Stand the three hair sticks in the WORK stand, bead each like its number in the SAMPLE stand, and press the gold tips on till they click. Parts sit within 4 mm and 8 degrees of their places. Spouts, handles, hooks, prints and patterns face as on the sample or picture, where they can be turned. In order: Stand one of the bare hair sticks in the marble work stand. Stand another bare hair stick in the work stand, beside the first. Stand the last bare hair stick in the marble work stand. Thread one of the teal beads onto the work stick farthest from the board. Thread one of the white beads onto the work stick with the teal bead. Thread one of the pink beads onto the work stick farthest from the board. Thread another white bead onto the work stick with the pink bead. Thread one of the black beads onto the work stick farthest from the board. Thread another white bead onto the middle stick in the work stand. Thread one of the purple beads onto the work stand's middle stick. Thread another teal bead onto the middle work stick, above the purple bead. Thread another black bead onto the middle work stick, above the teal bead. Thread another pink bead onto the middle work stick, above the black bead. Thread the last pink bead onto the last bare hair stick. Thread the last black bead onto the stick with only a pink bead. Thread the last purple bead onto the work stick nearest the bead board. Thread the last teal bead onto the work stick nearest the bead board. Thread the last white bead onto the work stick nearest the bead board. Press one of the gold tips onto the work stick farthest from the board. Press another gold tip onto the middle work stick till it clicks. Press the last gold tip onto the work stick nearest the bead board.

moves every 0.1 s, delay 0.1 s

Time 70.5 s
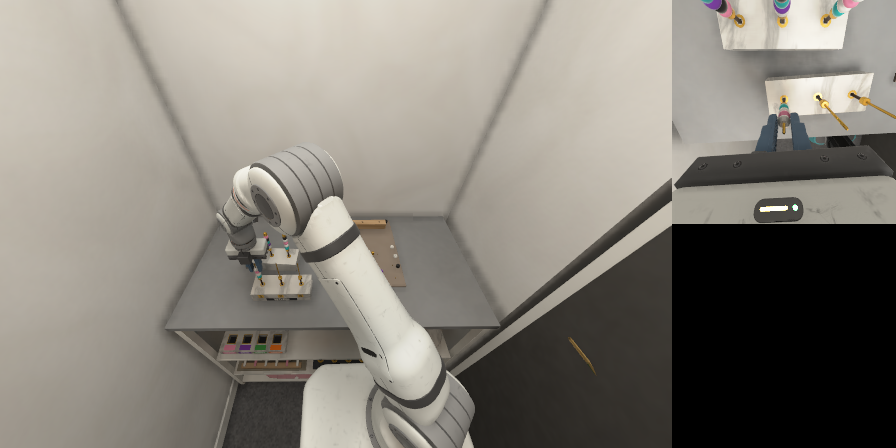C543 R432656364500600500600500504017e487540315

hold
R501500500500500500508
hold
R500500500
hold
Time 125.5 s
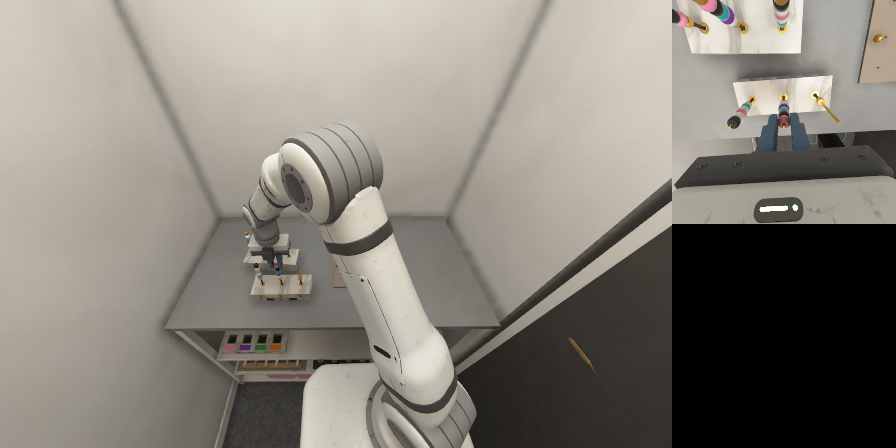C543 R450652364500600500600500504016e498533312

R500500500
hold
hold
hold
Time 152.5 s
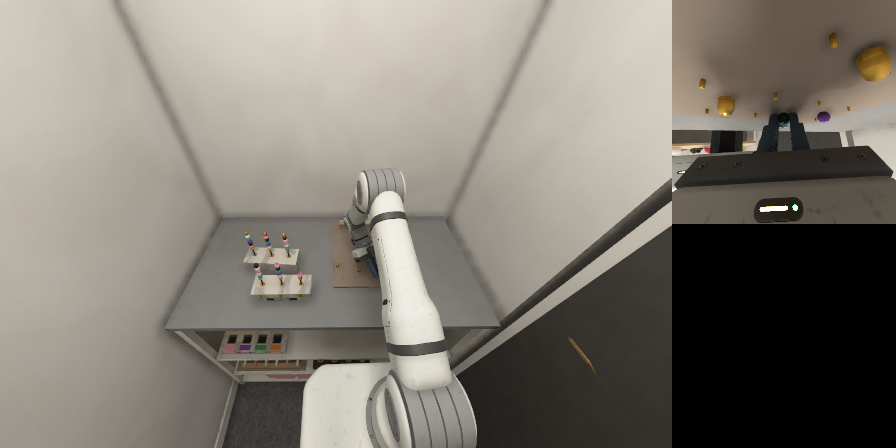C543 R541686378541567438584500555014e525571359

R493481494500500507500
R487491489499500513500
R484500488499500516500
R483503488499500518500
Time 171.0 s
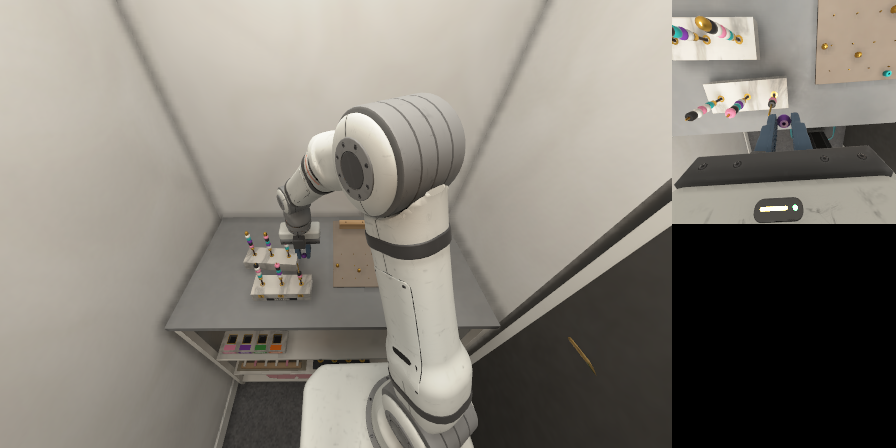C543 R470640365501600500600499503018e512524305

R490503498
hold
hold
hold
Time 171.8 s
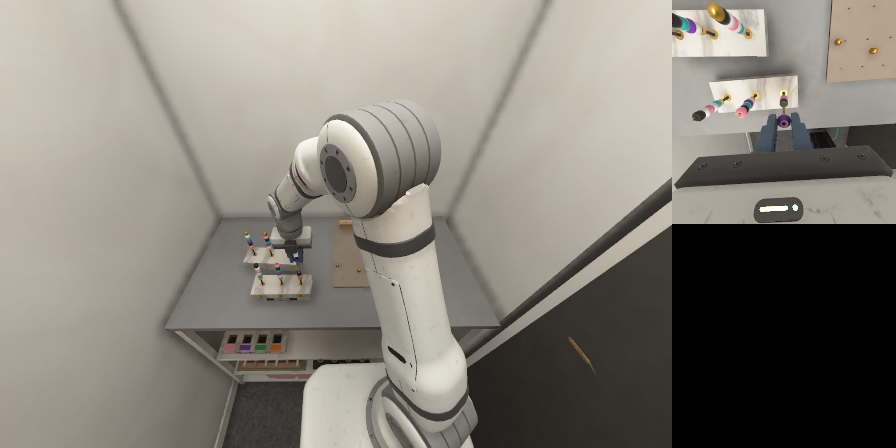C543 R468646364500600500600500503018e509526307

R501507499
R500509499
R500516500
R500523500
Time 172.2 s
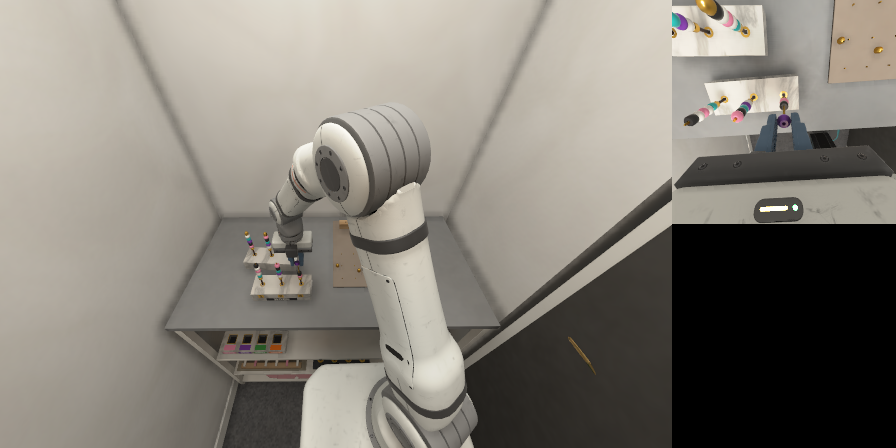C543 R468650364500600500600500503018e507528310

R500525500
R500523500
R500514500
R500505500
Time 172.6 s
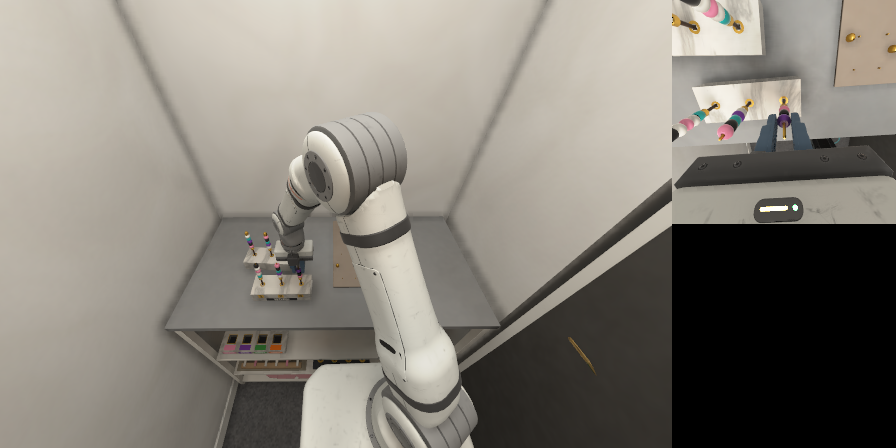C543 R468659364500600500600500503018e504531314

hold
hold
hold
R500500500500500500508
hold
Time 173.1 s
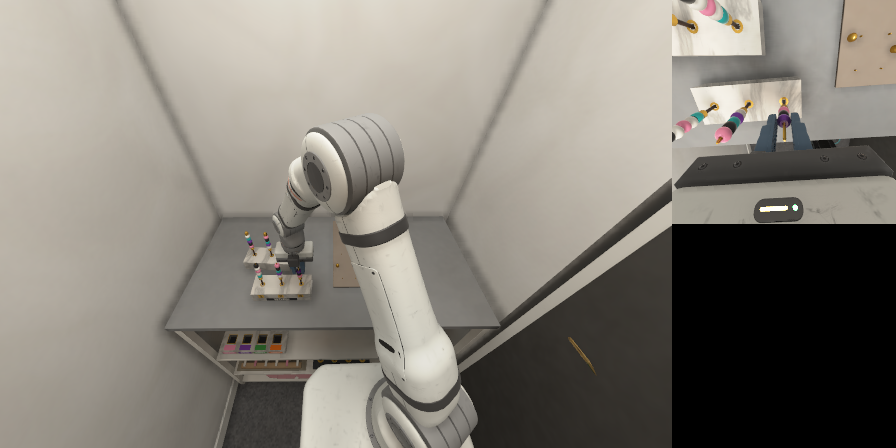C543 R468659364500600500600500503018e504531315

hold
hold
R500497500
R500485500
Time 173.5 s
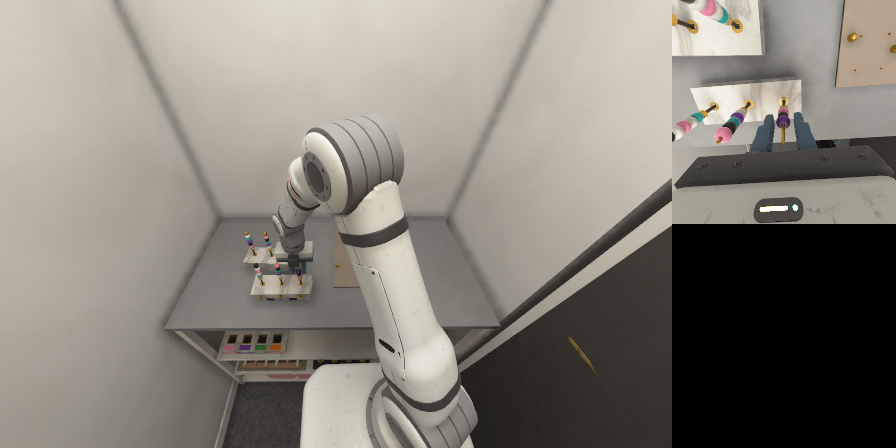C543 R468660364500600500600500503026e504531314

R501473500
R505463500
R512463500
R528475503
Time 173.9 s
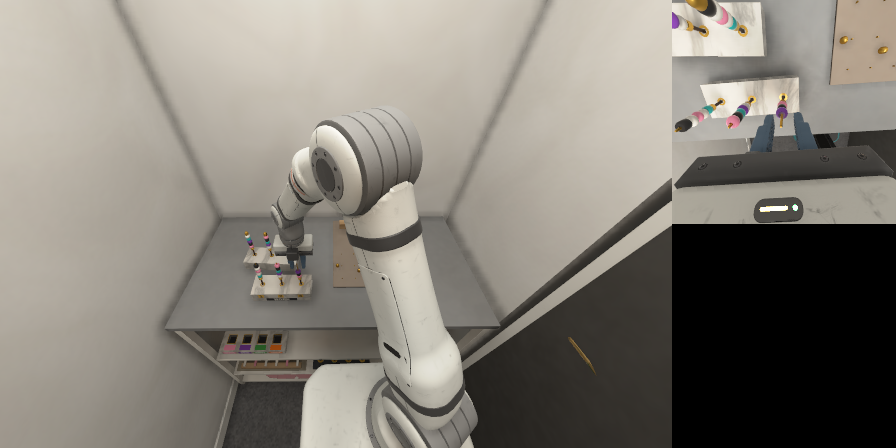C543 R469647365500600500600500503026e510526307

R545492505
R552507506
R552516505
R550522505
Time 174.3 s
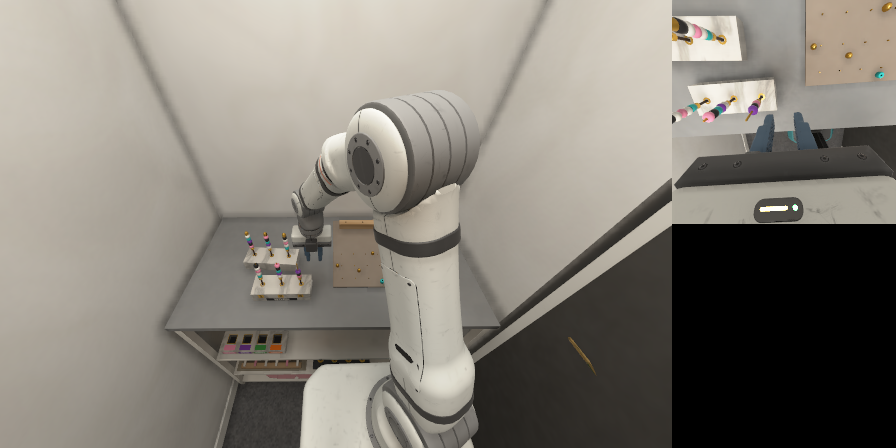C543 R487645367500600500600500503026e519523307

R549524505
R549525505
R549525505
R549524505
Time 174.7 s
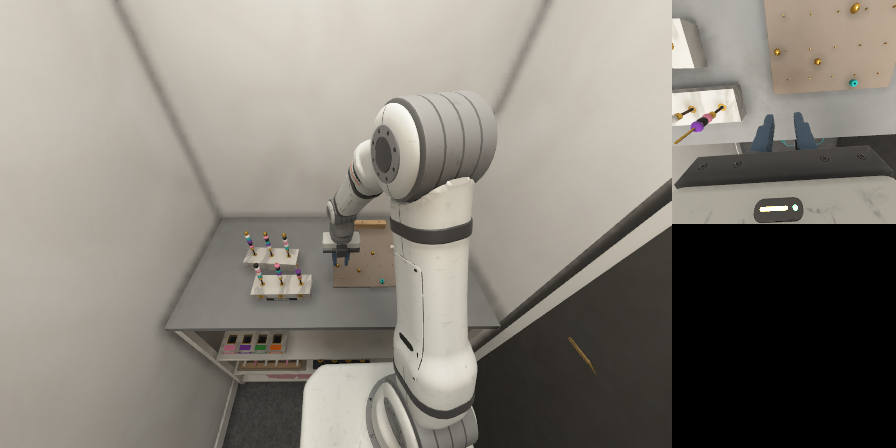C543 R508656369500600500600500503026e525525313

R550524505
R550524505
R548524505
R543525504
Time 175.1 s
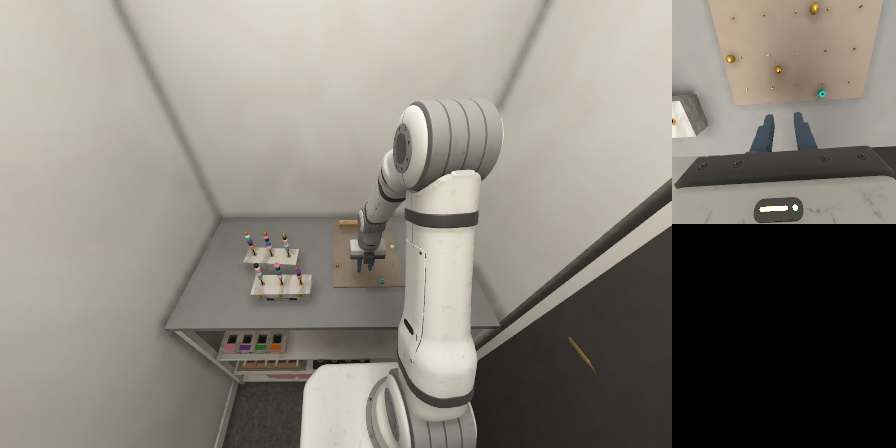C543 R529666371499600500600501503026e534530322

R537525504
R525523503
R513519502
R505511501
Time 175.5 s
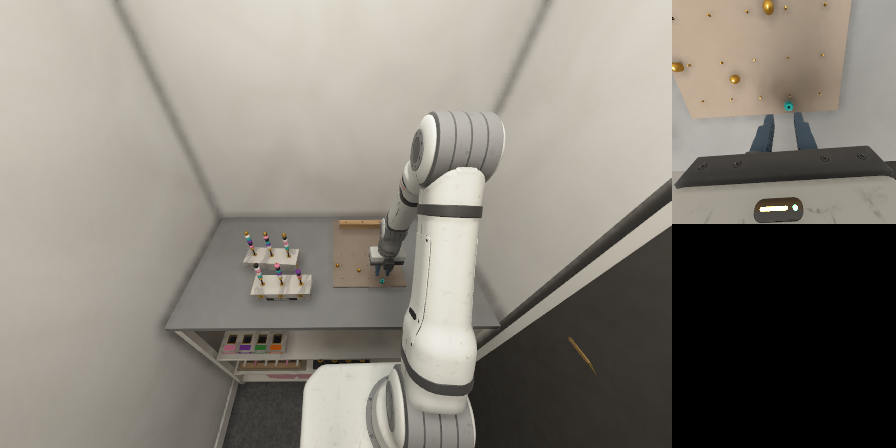C543 R542676372499600500600501503026e540536331

R501504500
hold
hold
hold
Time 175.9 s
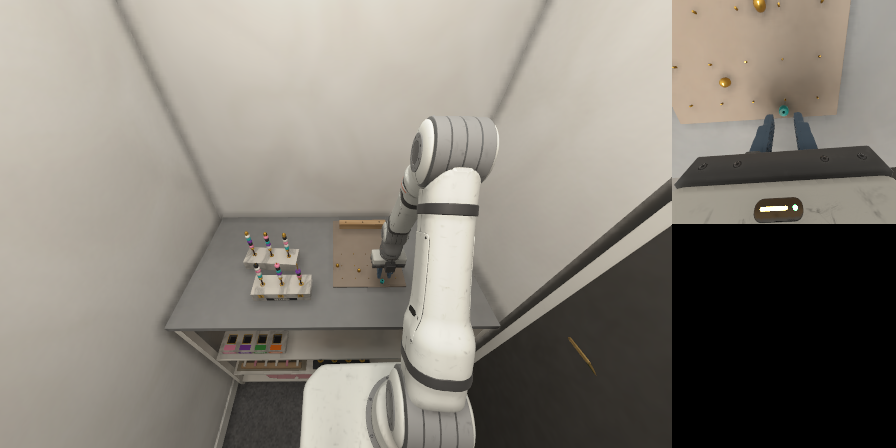C543 R543678373500600500600500503026e541536332

R500507500
R500515500
R500519500
R500517500
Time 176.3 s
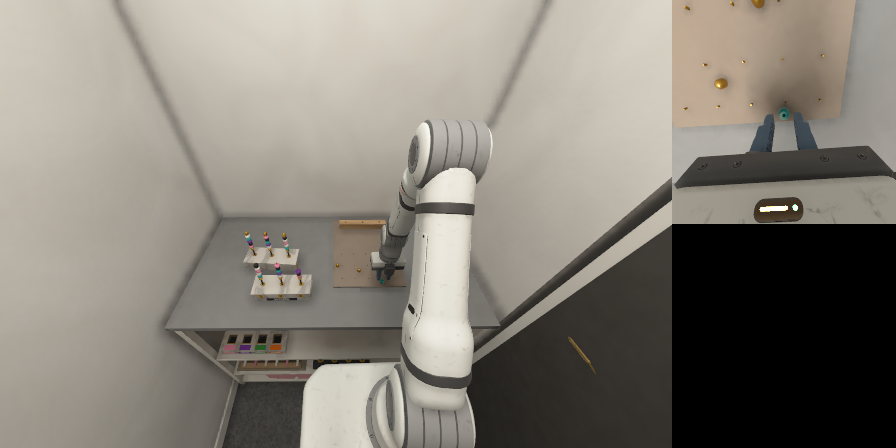C543 R543683373500600500600500503026e541540335

R500513499
R500509500
R500505500
hold
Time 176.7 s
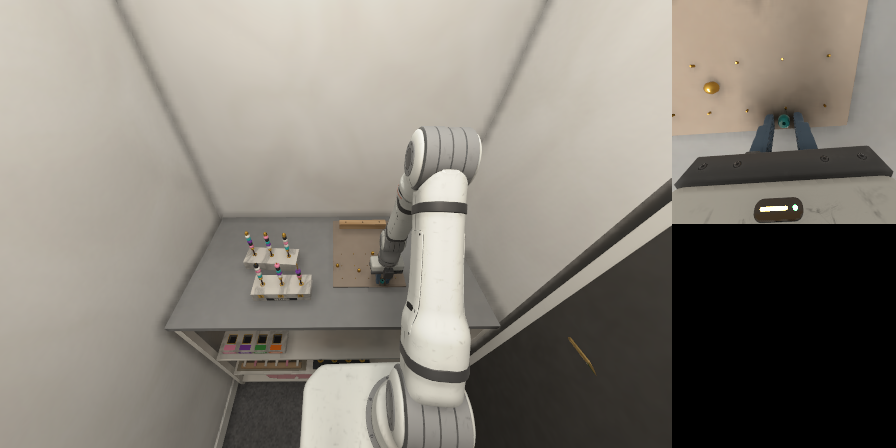C543 R543688373500600500600500503026e541543339

hold
R500500499500500500487
hold
hold
hold
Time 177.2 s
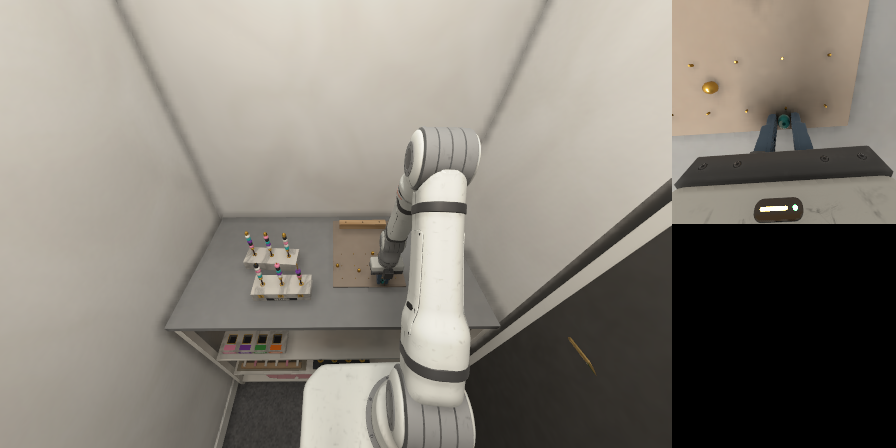C543 R543688373500600500600500503015e541543339

hold
hold
R500488500
R499476500
R494470499
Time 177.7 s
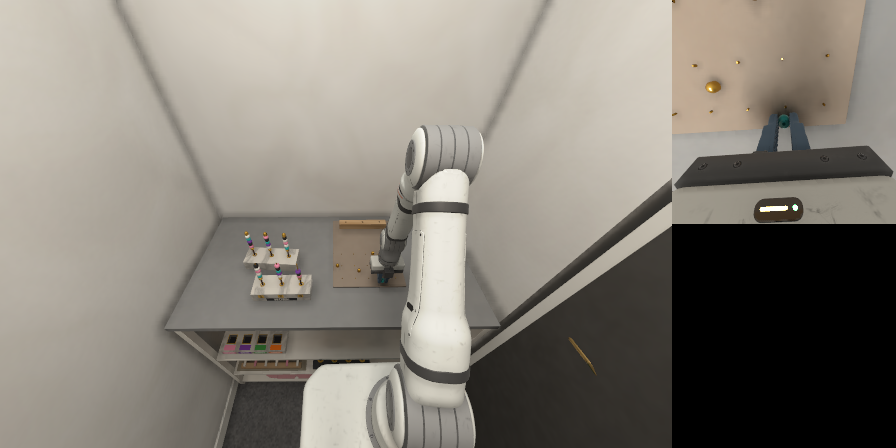C543 R543683373500600500600500503015e541539335

R486470498
R473471498
R462472497
R456474496
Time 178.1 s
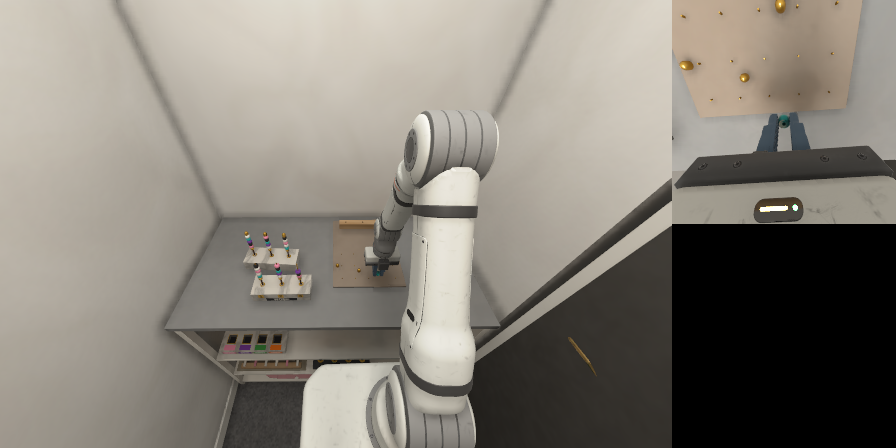C543 R532671372500600500600500503015e534531325

R454475495
R454475495
R454475495
R454475495
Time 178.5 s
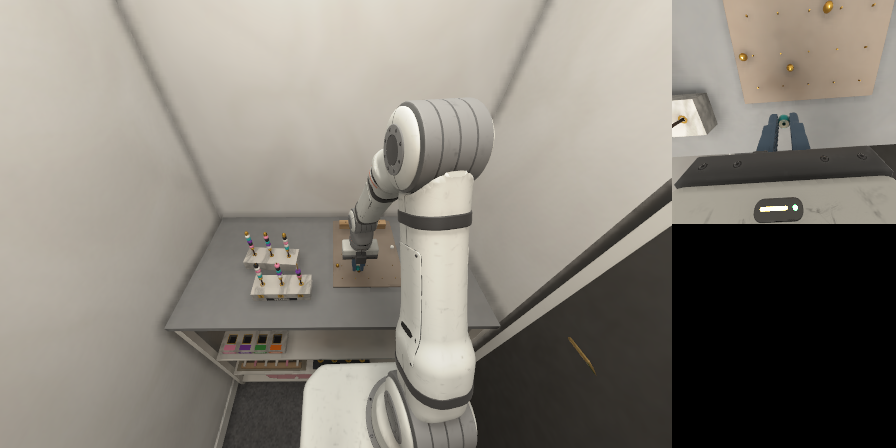C543 R513660369501600500600499503015e526527316

R453475496
R453475495
R454475495
R454475495
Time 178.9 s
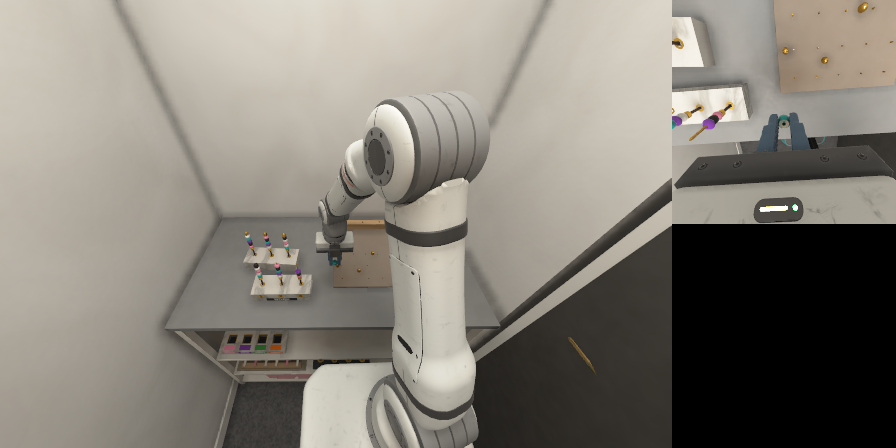C543 R493649367501600500600499503015e520524308

R453477496
R453480496
R455485496
R466494496
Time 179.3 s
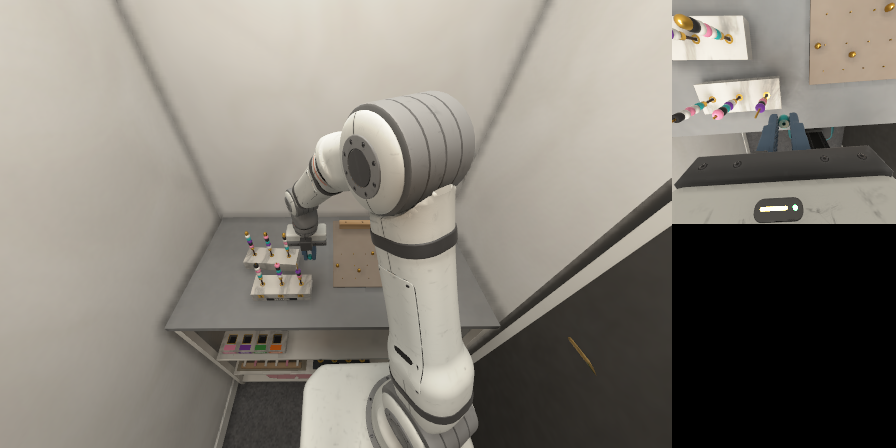C543 R474641365501600500600499503015e513524305

R478502497
R489503499
hold
hold
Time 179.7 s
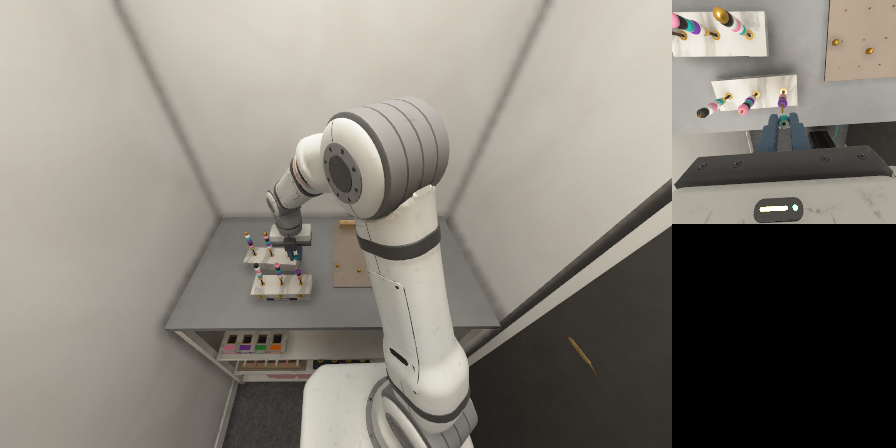C543 R468641364500600500600500503015e510525305

hold
R499507500
R498513500
R499513500
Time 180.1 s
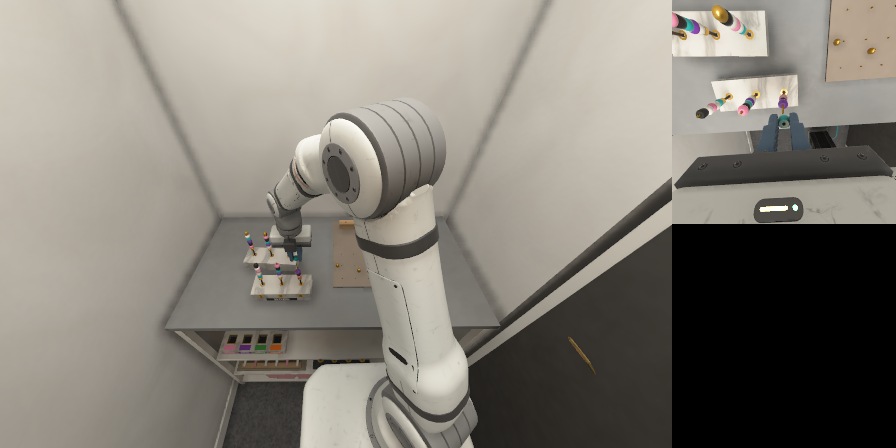C543 R467644364500600500600500503015e509526307

R500509500
R500507499
R500508500
R500511500
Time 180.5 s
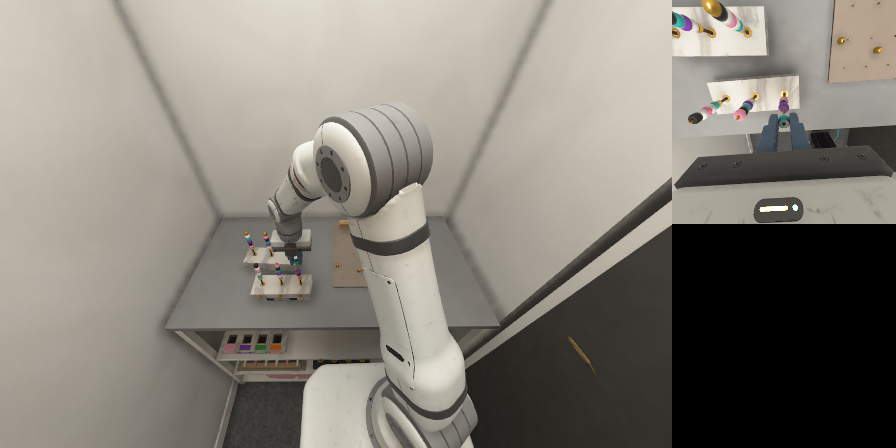C543 R467648364500600500600500503015e508527309

R501515501
R501518500
R502518500
R501512500
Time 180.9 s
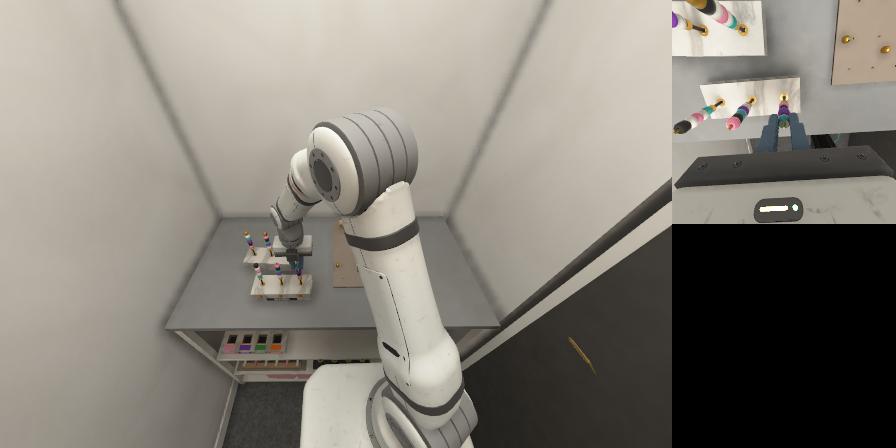C543 R468655364500600500600500503015e506530312

hold
hold
hold
R500499500500500500508
hold
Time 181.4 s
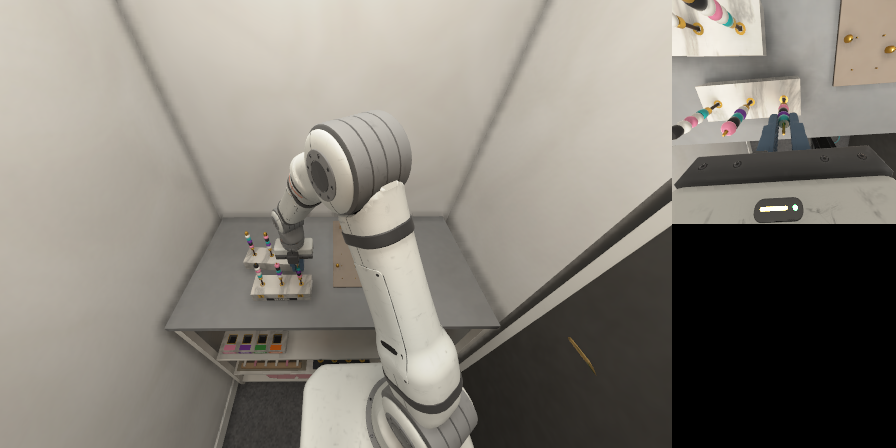C543 R468656364500600500600500503015e505530313

hold
hold
R500498500
R500486500
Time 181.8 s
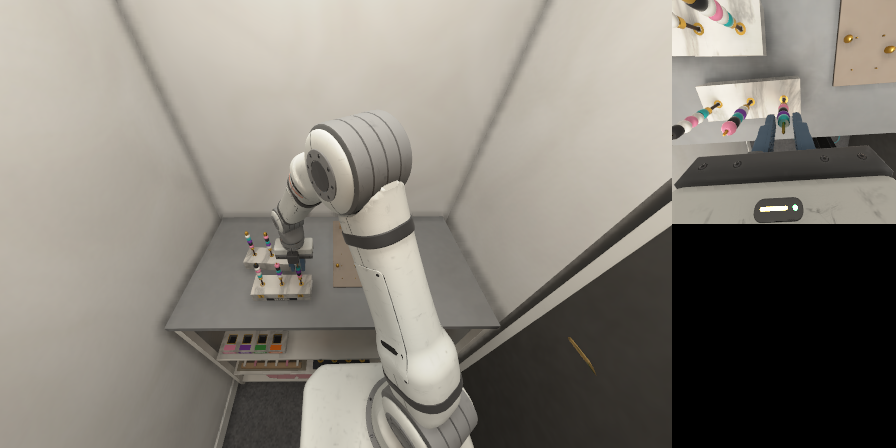C543 R468656364500600500600500503023e505530313

R502474501501500500504
R511468505
R522471511500500500500
R535485519
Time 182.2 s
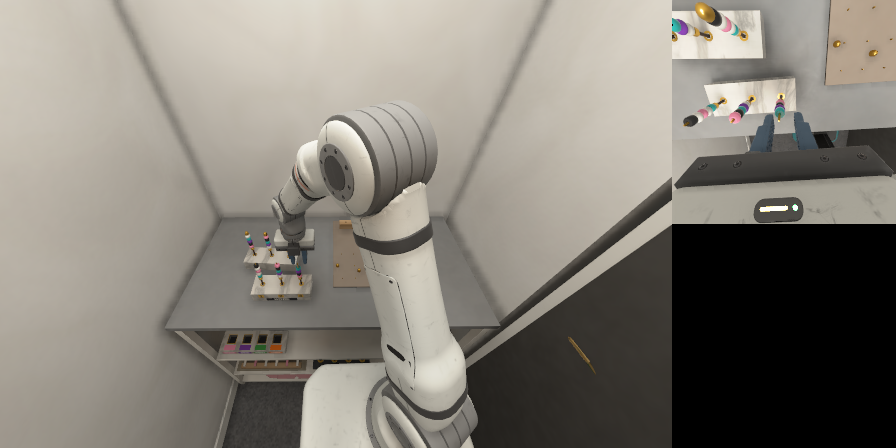C543 R472644367500600501600500503027e512525308

R543500525
R547511526
R547515526
R546516525
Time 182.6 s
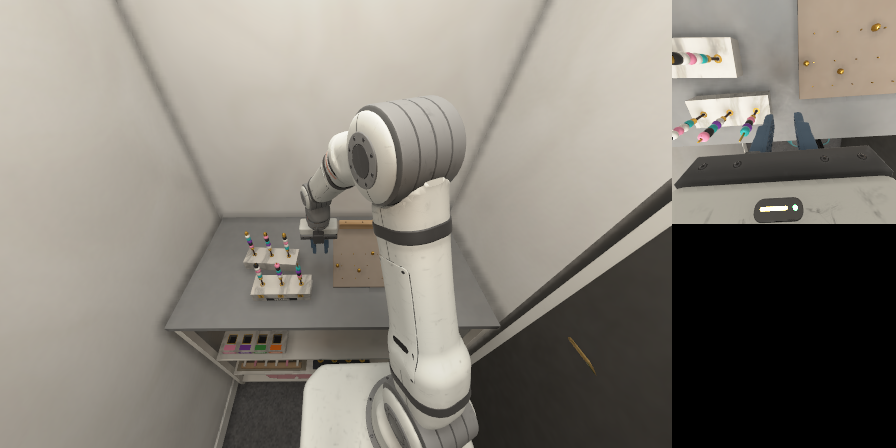C543 R491647377500600500600500503027e518527313

R546517525
R546517525
R546517524
R545517525
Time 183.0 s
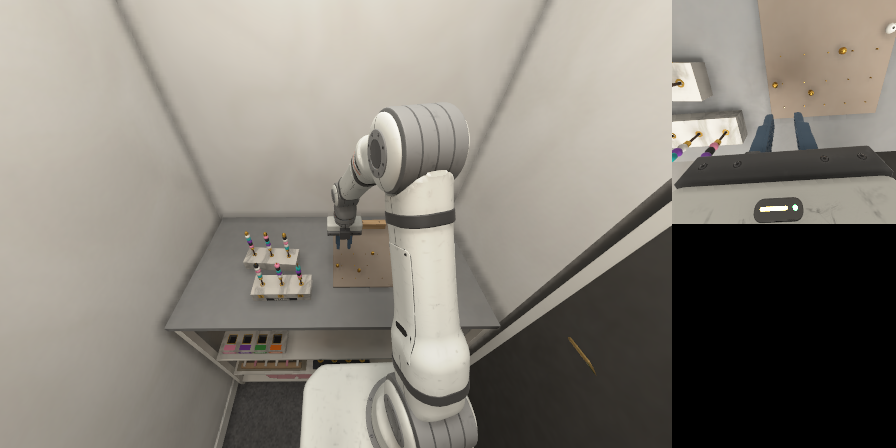C543 R510654388500600500600500503027e525531323

R545517525
R546518525
R546517524
R546517524
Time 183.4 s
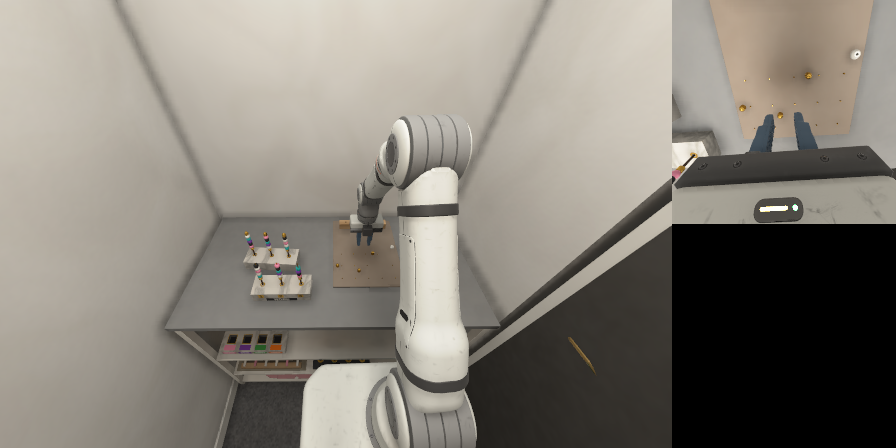C543 R530661399500600500600500503027e534537333

R545517525
R545517525
R545517524
R542518522
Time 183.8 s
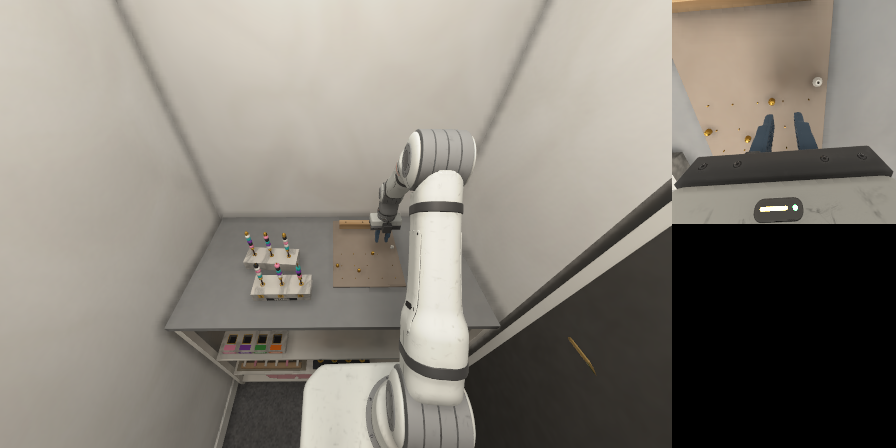C543 R549669410499600500600501503027e543546342

R536519519
R524520513
R512518507
R504511502
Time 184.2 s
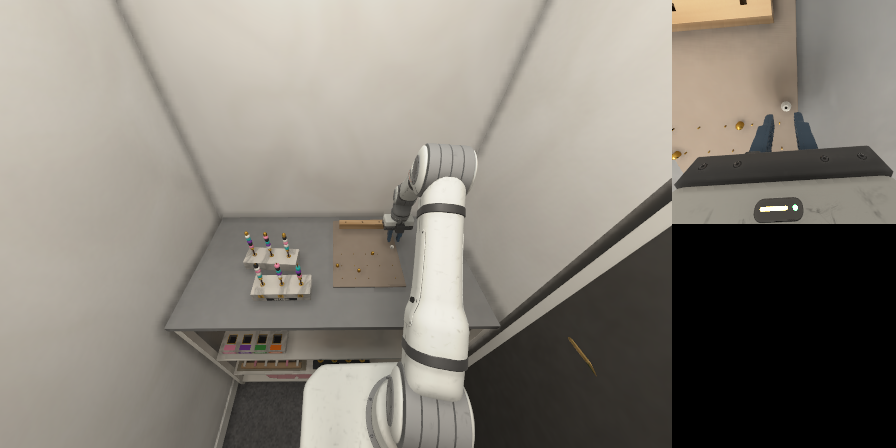C543 R560677416500600500600500503027e550555349

hold
R500500500
hold
R499501500
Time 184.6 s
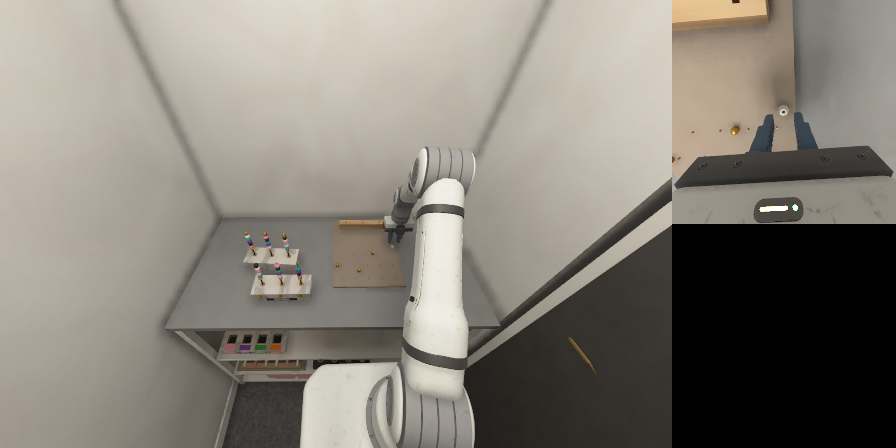C543 R560678416500600500600500503027e550555349

R499507500
R499514500
R500518500
R500517500
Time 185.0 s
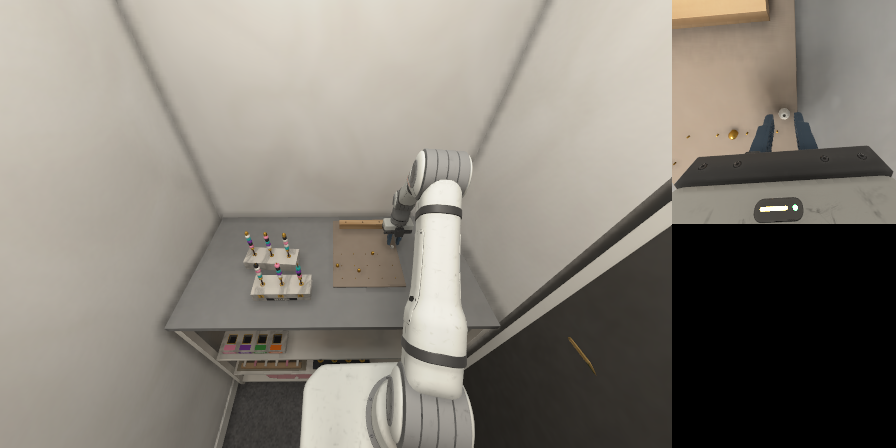C543 R560683416500600500600500503027e550558351

R500514500
R500510500
hold
R500501499
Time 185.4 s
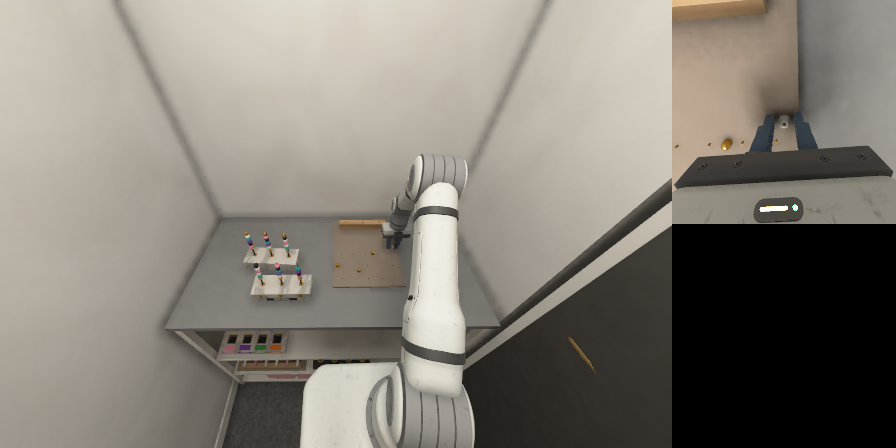C543 R560688416500600500600500503027e550561353

R500499499500500500489
hold
hold
R500500500
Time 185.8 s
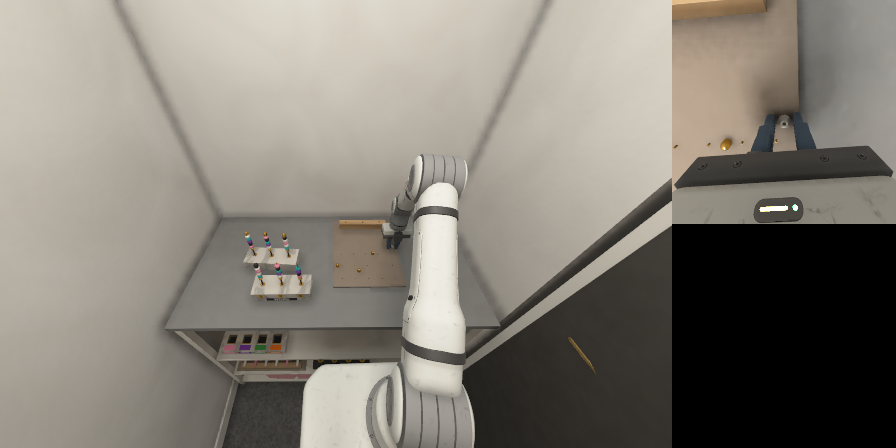C543 R560688416500600500600500503017e550561353

hold
hold
R500488500
R498476499
R493470496
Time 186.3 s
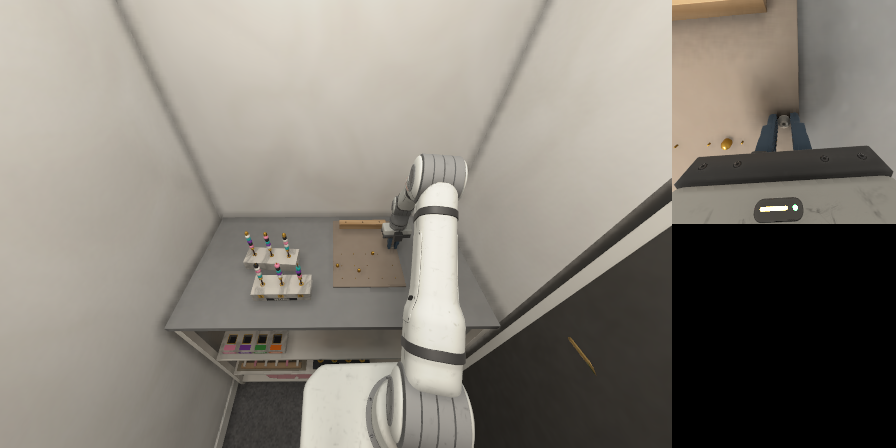C543 R560684416500600500600500503017e550558351

R485471491
R472474485
R461477479
R456480476
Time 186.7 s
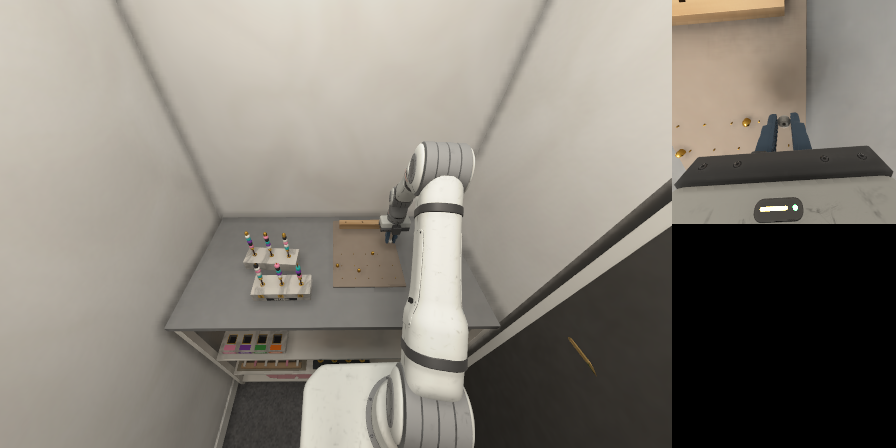C543 R551673411500600501600500503017e543548344

R455481475
R455481475
R455480475
R455481475
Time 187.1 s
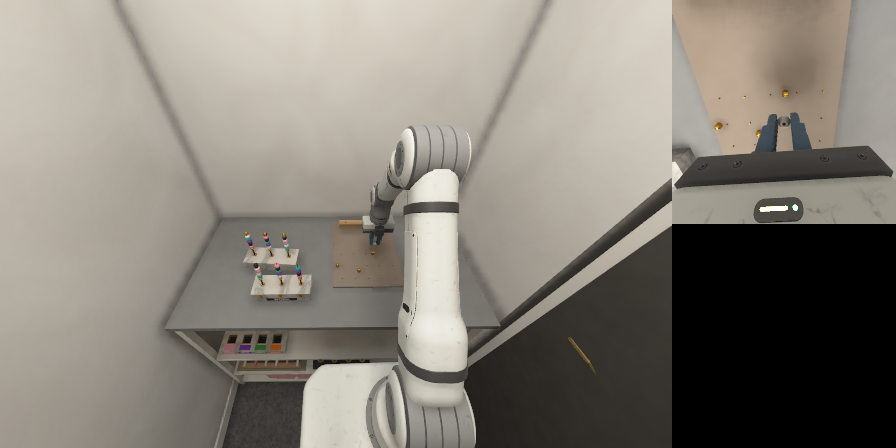C543 R532665401500600501600500503017e533538334

R456481475
R456481476
R455481476
R455481476
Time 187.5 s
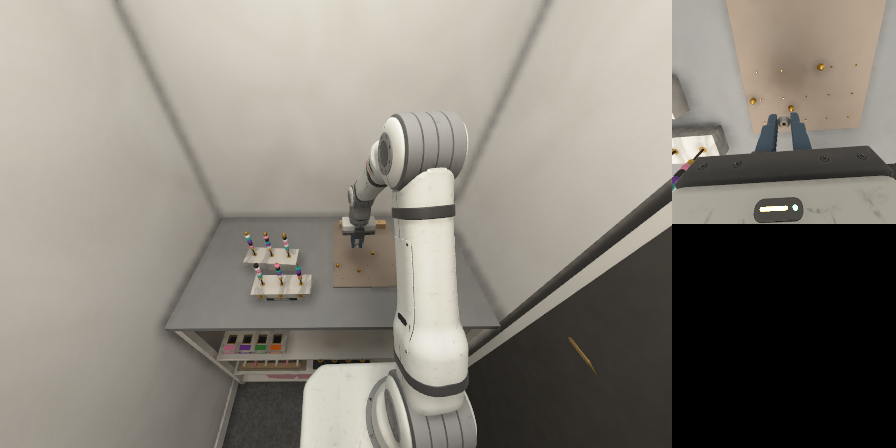C543 R513657390500600501600500503017e525531324

R455481475
R455481475
R455481475
R456481476
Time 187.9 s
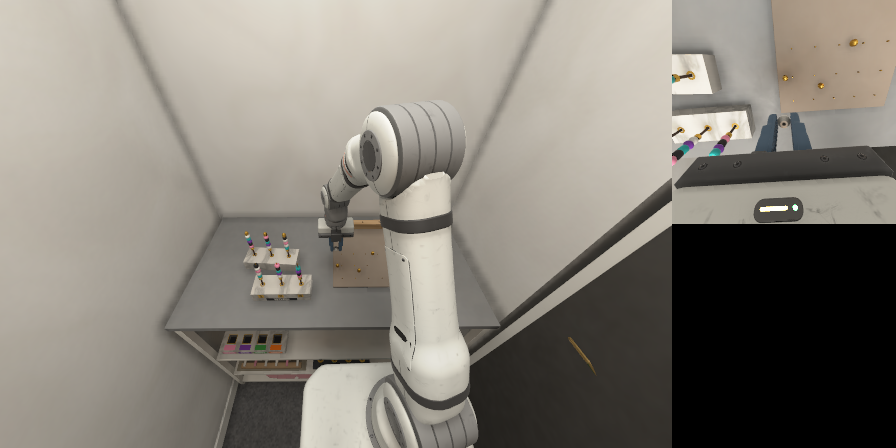C543 R494649379501600501600499503017e518527314

R456482476
R456483476
R457486477
R468494482
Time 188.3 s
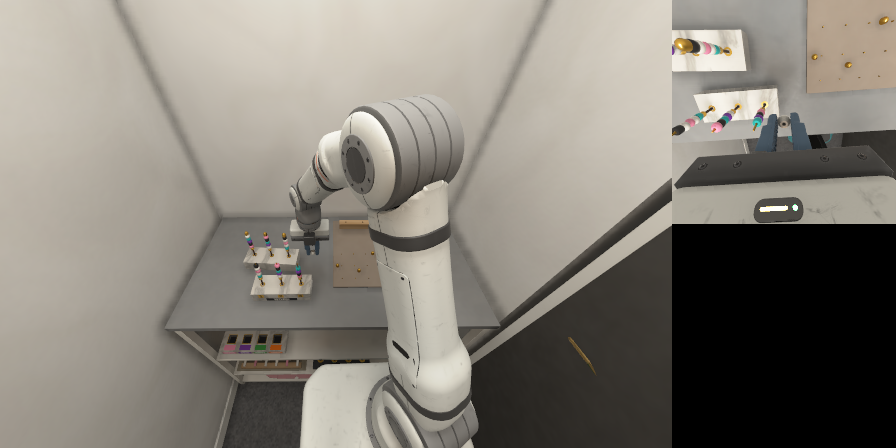C543 R475641369501600501600499503017e513525306

R479501489
R490503495
hold
hold
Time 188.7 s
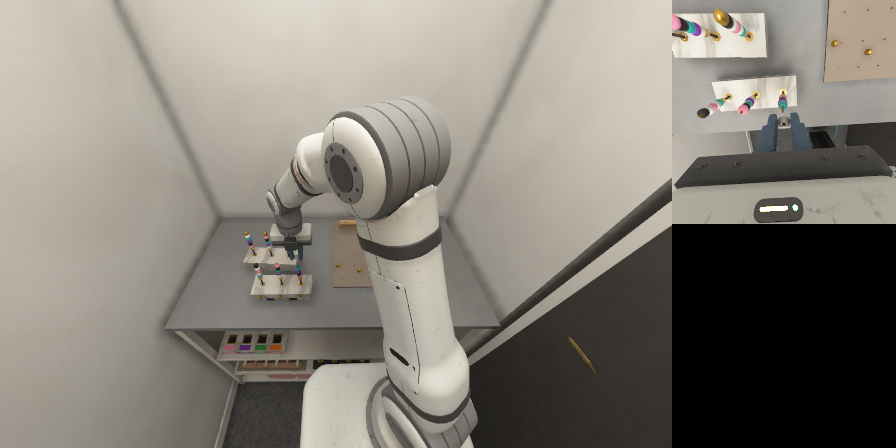C543 R468641364500600500600499503017e511525305

hold
R500507500
R500514501
R500515501
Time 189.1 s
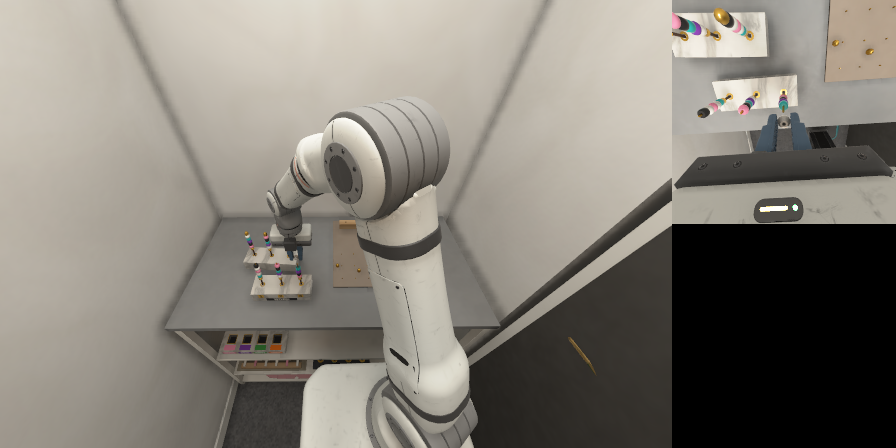C543 R468643365500600500600500503017e510526307

R500510500
R500507499
R500508499
R500512500
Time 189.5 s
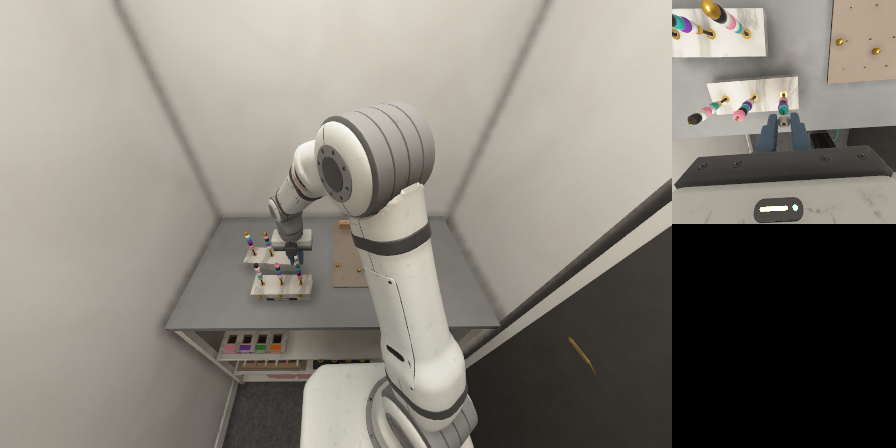C543 R468647365500600500600500503017e508527309

R500515500
R500511500
hold
hold
